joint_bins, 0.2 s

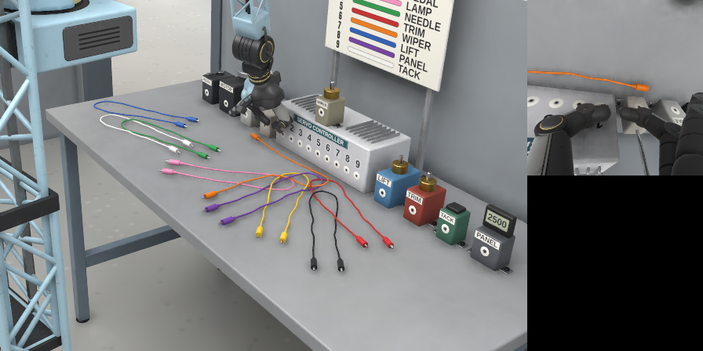R joints -7 73 3 94 -1 -11 -82, 806 127 64, 41 10 -91, -3 100 10, 12, tips 0 -19 158, 30 123 158, 0 17 160, -30 125 157. Torso joints 805. Camera -595 -1159 866, 65 61 -45, 70 -72 4

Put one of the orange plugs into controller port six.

129 128 129 128 130 128 125 21 128 128 128 128 128 128 128 128 128 128 128 128 128
